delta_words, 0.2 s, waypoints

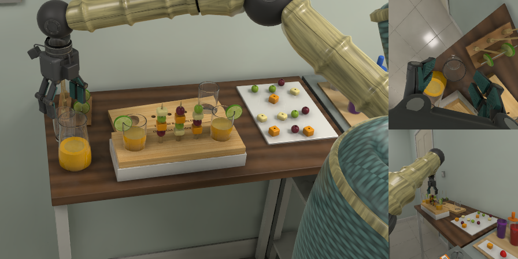R -271 837 1212, 0 100 0, 64 0 77, 84. Base. Camera 955, 4 59 80, 100 -7 0

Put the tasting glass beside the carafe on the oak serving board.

R down 26 away 1 close 3 B500500500
